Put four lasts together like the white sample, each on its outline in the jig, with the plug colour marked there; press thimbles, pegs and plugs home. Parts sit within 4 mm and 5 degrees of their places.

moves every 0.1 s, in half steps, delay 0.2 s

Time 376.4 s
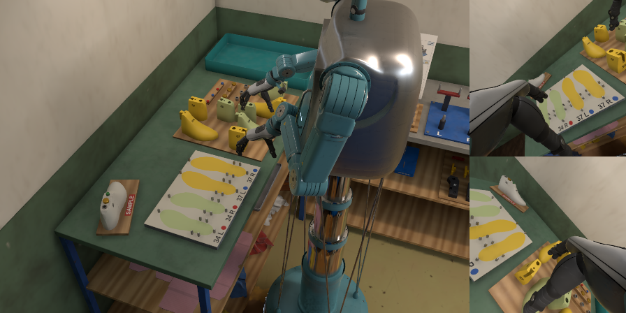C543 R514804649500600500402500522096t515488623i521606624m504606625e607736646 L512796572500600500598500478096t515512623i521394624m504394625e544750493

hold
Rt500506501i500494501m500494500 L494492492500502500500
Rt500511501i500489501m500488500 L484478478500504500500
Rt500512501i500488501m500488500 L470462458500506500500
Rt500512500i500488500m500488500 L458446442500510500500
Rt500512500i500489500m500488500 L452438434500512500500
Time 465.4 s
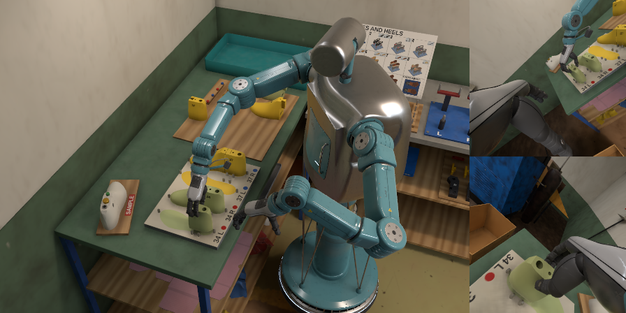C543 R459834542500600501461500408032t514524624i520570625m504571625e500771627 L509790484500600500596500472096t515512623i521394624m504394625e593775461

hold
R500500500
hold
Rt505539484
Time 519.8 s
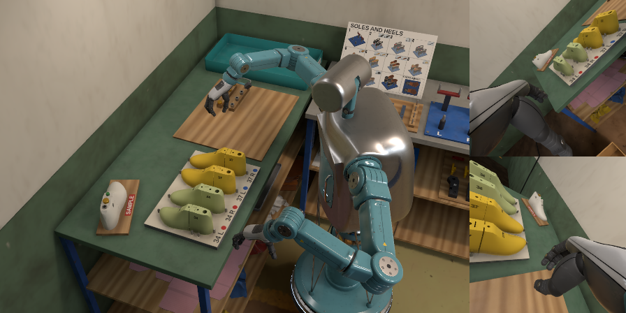C543 R475819667499600500405499468030t515524624i524568625m507569625e558786710 L508816483500600500591500458096t515512623i521394624m504394625e591792444

R524500606500538498500
R524500606500538500500
R524502606500538500500e548482506
R524506604500538500500e540490504
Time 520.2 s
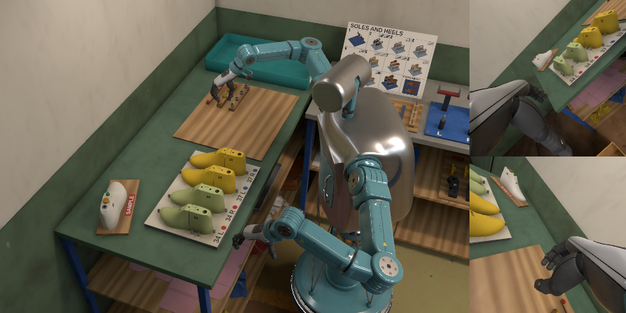C543 R480819690500600500400500496029t515524625i524568626m507569625e571780714 L508816483500600500591500458096t515512623i521394624m504394625e591792444

R522518602500538500500e536492502
R522536598502536500500e526488500
R520562582502530498500
R514578564500522500500
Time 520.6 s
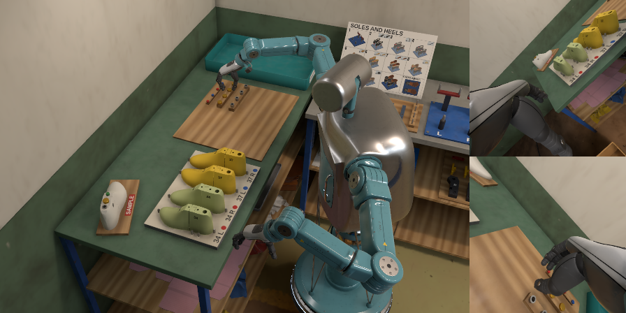C543 R485821712499600499403499524029t515524625i524568626m507569625e580776714 L508816483500600500591500458096t515512623i521394624m504394625e591792444

R508586540500514500500
R506584522502508500500
R502568508502504500500
R500548502
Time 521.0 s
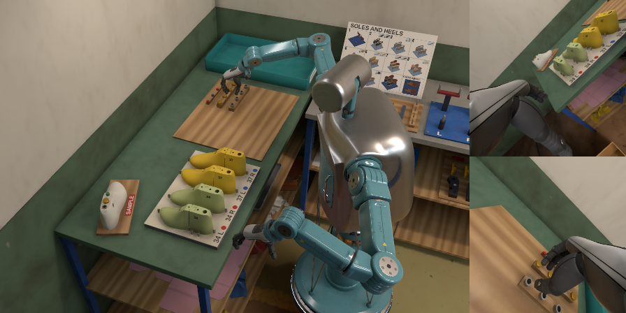C543 R487836723500600500407500537029t515524625i524568626m507569625e582776714 L508816483500600500591500458096t515512623i521394624m504394625e591792444

R500524500
hold
hold
hold
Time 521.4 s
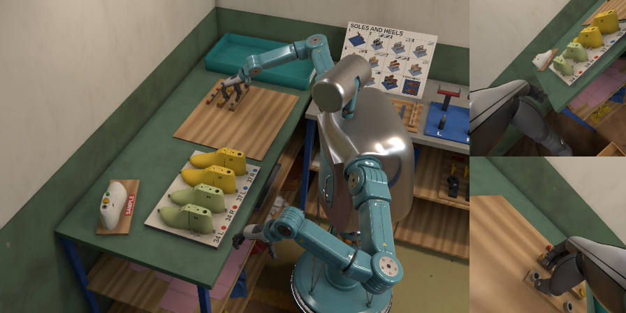C543 R488846724500600500408500538029t515524625i524568626m507569625e580777714 L508816483500600500591500458096t515512623i521394624m504394625e591792444

R500500500
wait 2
R500518500
R500536498498500500500
R500538498
R500528500
R500516500
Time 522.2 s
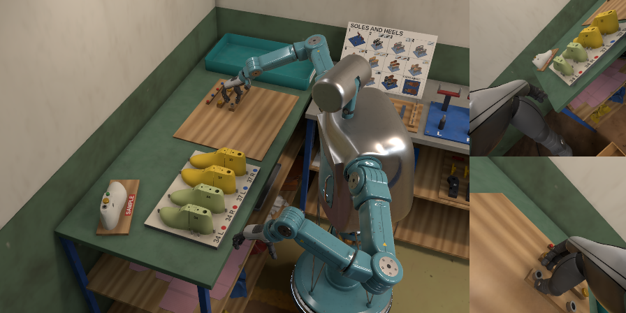C543 R488850724500600500408500538029t515524625i524568626m507569625e579778714 L508816483500600500591500458096t515512623i521394624m504394625e591792444

hold
hold
Rt500504500i500496500m500497500
Rt500506500i500494500m500495500
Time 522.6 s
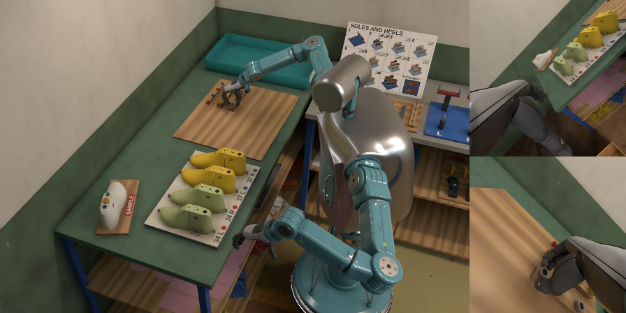C543 R488854724500600500408500538029t515524625i524568626m507569625e578779714 L508816483500600500591500458096t515512623i521394624m504394625e591792444

Rt500506500i500494500m500494500
Rt500506500i500494500m500494500
Rt500506500i500494500m500494500
Rt500506500i500493500m500494500
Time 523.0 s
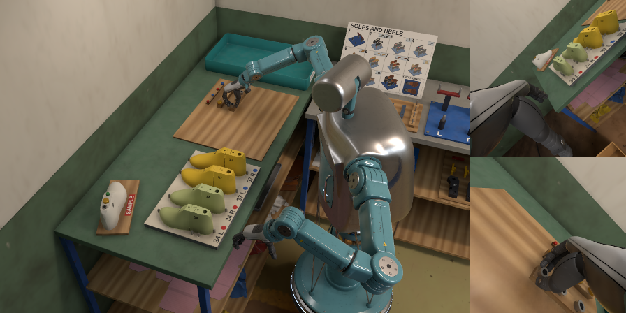C543 R488854724500600500408500538019t516529625i524563626m507564626e578779714 L508816483500600500591500458096t515512623i521394624m504394625e591792444

Rt500502499i500498499m500499499
Rt500507497i499497498m500498498
Rt500510496i499497498m499497497
Rt501511497m499495498
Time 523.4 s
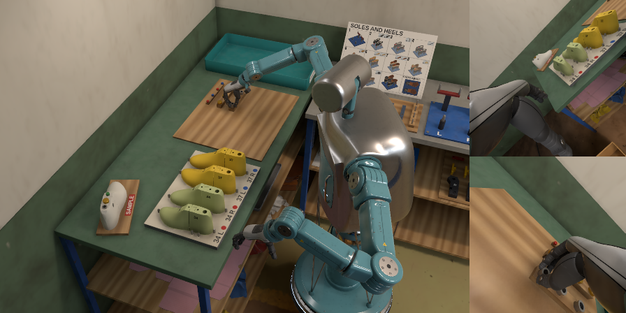C543 R488854724500600500408500538011t516533625i524558626m507560626e578779714 L508816483500600500591500458096t515512623i521394624m504394625e591792444

Rt501509498i499496499
hold
hold
hold
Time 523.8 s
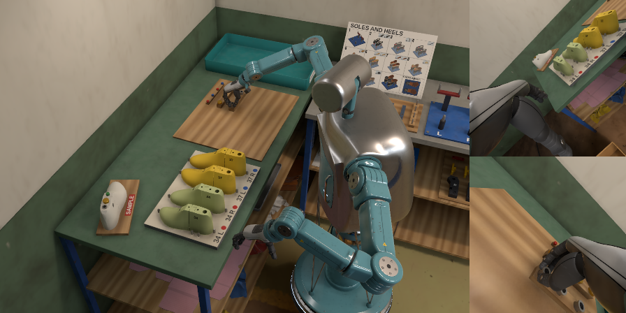C543 R488854724500600500408500538008t516536624i524558625m506560625e578779714 L508816483500600500591500458096t515512623i521394624m504394625e591792444

R500478500
R500454500
R500426500
R500406498
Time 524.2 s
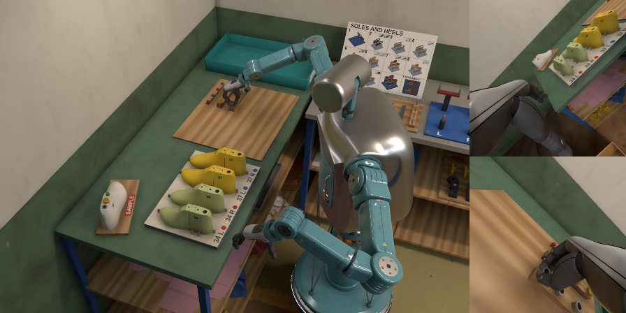C543 R487851724500600499408500539008t516536624i524558625m506560625e578778714 L508816483500600500591500458096t515512623i521394624m504394625e591792444

R498396492
R496396482500498500500
R492410456500494500500t500508497
R486430430500490500500
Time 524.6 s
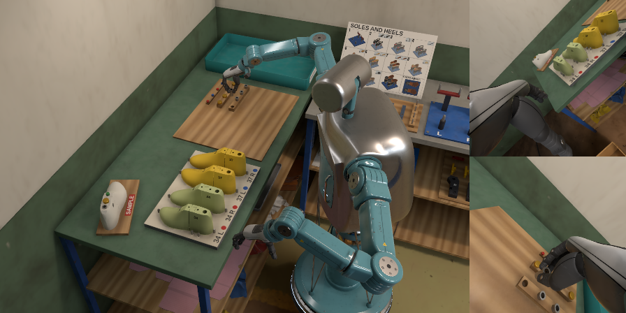C543 R487831723500600500408500538008t516536624i524558625m506560625e582775714 L508816483500600500591500458096t515512623i521394624m504394625e591792444

R480460408500488498500
R478482398500488498500
R476496394500488500500
R476500394500488500500
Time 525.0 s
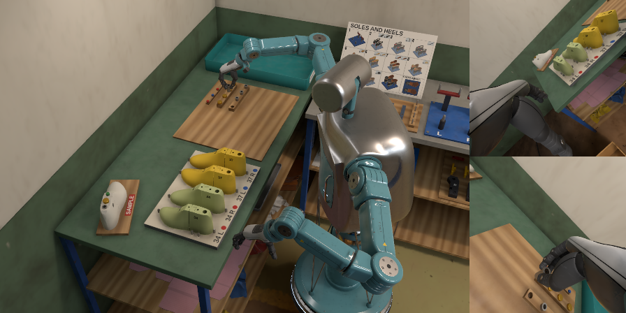C543 R485819710500600500405500533008t516536624i524558625m506560625e580775714 L508816483500600500591500458096t515512623i521394624m504394625e591792444

R479500392500488500500
R479500392498488500500
R479500392498486500500e430526482
R481500392500486500500t499507498e426522476
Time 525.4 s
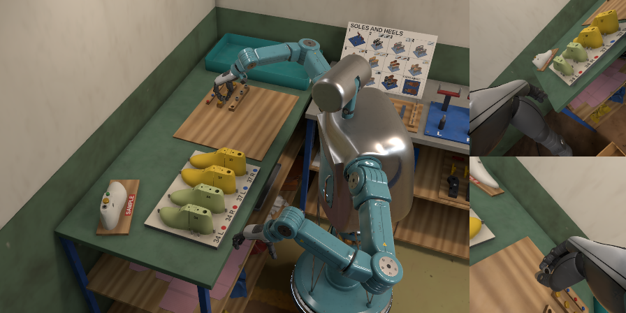C543 R480818684500600500403500523008t516536624i524558625m506560625e569781713 L508816483500600500591500458096t515512623i521394624m504394625e591792444

R481498392500486500500
R481502392500484500500
R483500392498482500500
R485500392498482500500
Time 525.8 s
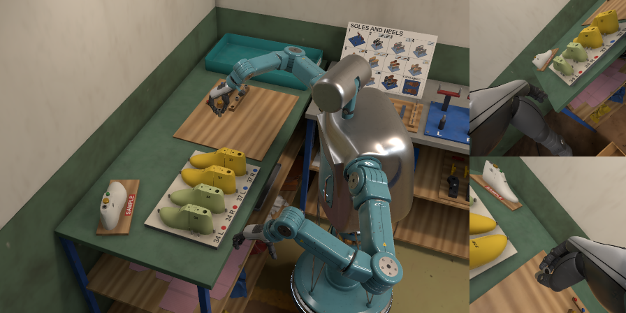C543 R476818664500600500401500515008t515536624i524557625m506560625e554786708 L508816483500600500591500458096t515512623i521394624m504394625e591792444

R485500392500482500500
R485500392500480500500
R487500392500478500500
R489500392500478500500e440504438
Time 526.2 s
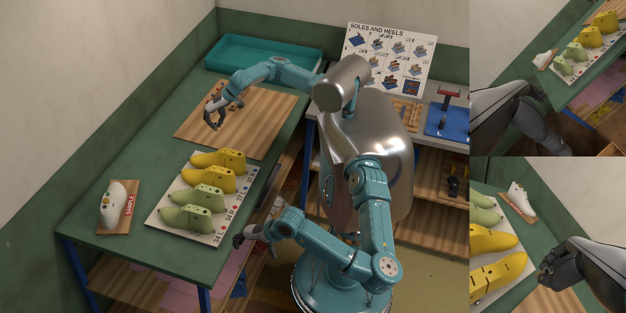C543 R472818638500600500400500500008t515536624i524557625m506560625e538791698 L508816483500600500591500458096t515512623i521394624m504394625e591792444

R489500390500478502500
R491500390498478502500
R493500392498476500500
R493500392500474500500
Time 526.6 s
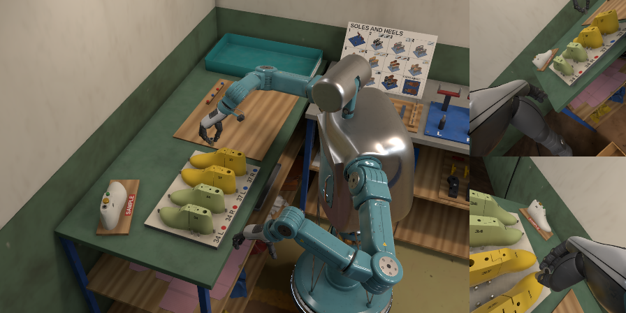C543 R469818618500600500401500486008t515536624i524557625m506560625e524793684 L508816483500600500591500458096t515512623i521394624m504394625e591792444

R493500392500472502500
R493500390500472502500e466494422
R495500390498472500500e472490422
R497500392498472500500
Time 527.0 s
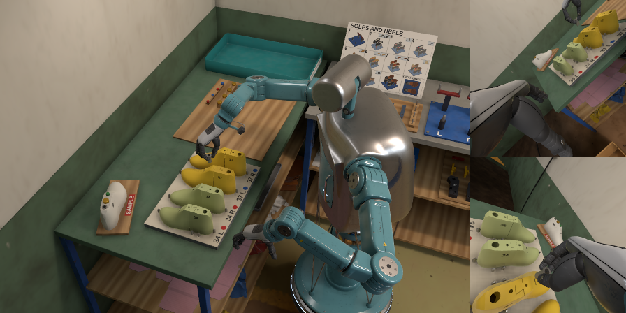C543 R467818592500600500406500465008t515536624i524557625m506560625e515794668 L508816483500600500591500458096t515512623i521394624m504394625e591792444

R497498392498472502500
R497500392500472502500
R497500390500470500500
R497500392498470500500
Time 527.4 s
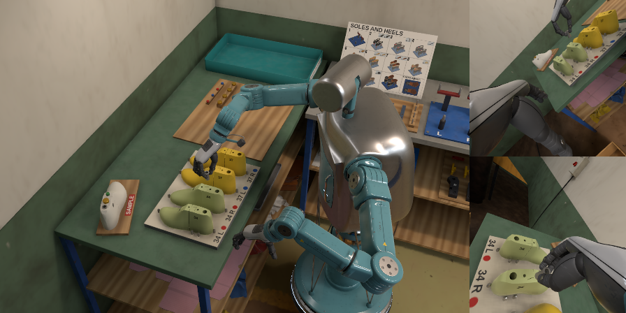C543 R467818568500600500416500446008t515536624i524557625m506560625e510792650 L508816483500600500591500458096t515512623i521394624m504394625e591792444

R494502398498474502500
R496504410498478502500
R498512442498484502500
R498518474
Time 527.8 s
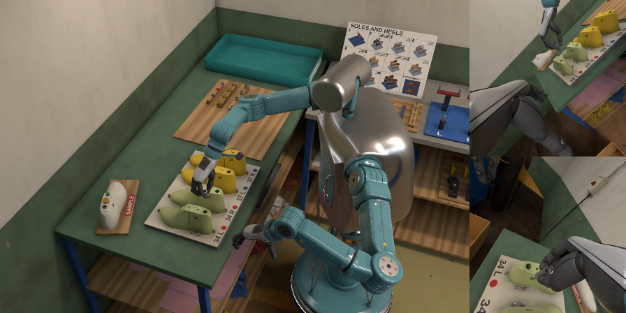C543 R466819546500600500428500430008t515536624i524557625m506560625e509790630 L508816483500600500591500458096t515512623i521394624m504394625e591792444

R498516494500498500500
hold
hold
R500500500
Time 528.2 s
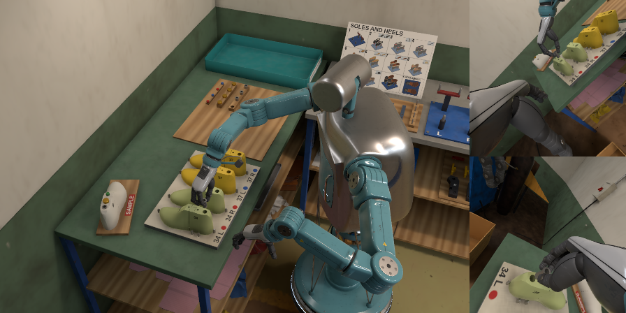C543 R465821540500600500432500426008t515536624i524557625m506560625e510790623 L508816484500600500591500458096t515512623i521394624m504394625e591792444

hold
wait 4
R500510500500500502500
R500518500500500504500
R500522500500500504500
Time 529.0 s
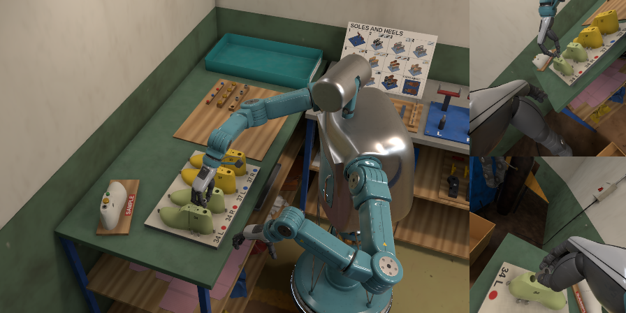C543 R465822540500600500432500426008t515536624i524557625m506560625e510790623 L508816483500600500591500458096t515512623i521394624m504394625e591792444

R500520500500500504500
R500520500e498504506
R500518500500502500500
R500512500500510500500
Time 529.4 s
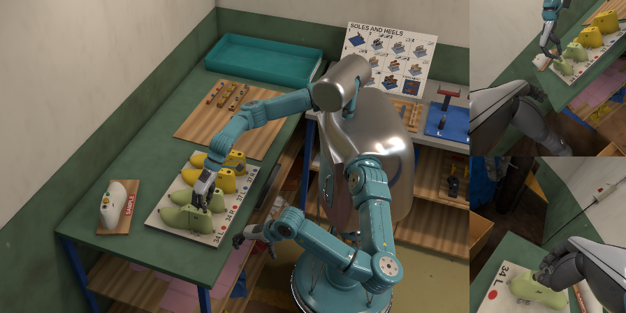C543 R465826540497600500432498426008t515536624i524557625m506560625e510793624 L508816483500600500591500458096t515512623i521394624m504394625e591792444

R500506498500520500500
R500504498500524500500
R500504500500526500500e500490492
R500502500500526500500e498478494
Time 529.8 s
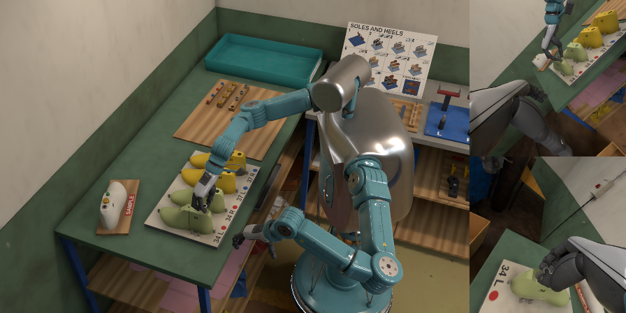C543 R465828540497600500427498432008t515536624i524557625m506560625e510794624 L508816483500600500591500458096t515512623i521394624m504394625e591792444

R500498500500522500500e498474494
R500500500500514500500
R500500500
hold
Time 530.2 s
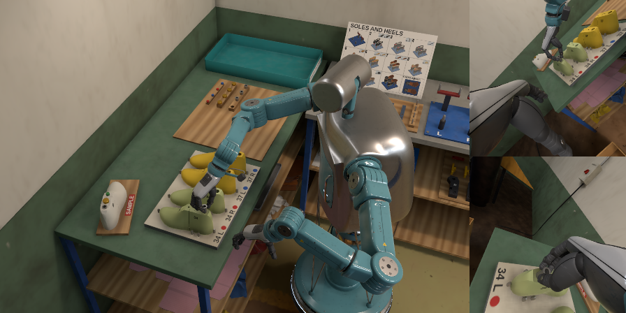C543 R465829540497600501416498446008t515536624i524557625m506560625e510790622 L508816483500600500591500458096t515512623i521394624m504394625e591792444

Rt501507498m500495498
hold
R500500500500496500500
R500502500500492500500
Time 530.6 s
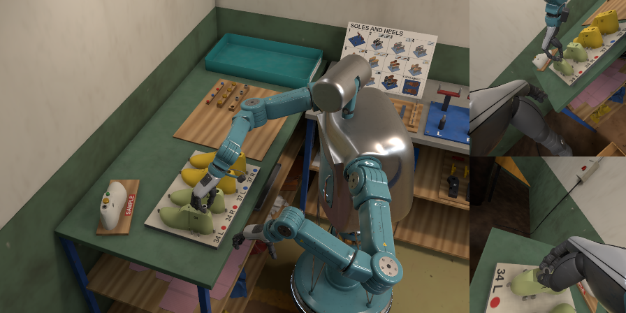C543 R465829540497600501415498448008t515536624i524557625m506560625e510790622 L508816483500600500591500458096t515512623i521394624m504394625e591792444

R500504500500490500500
R500504500500490500500
R500502500500490500500
R500502500500490500500
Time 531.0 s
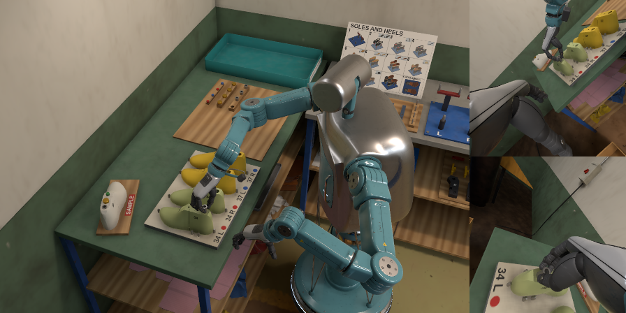C543 R465829540497600501417498445008t515535624i524557625m506559625e510790623 L508816483500600500591500458096t515512623i521394624m504394625e591792444

R500504502500490500500
R500504502500492500500
R500502500500492500500
R500502500500490500500
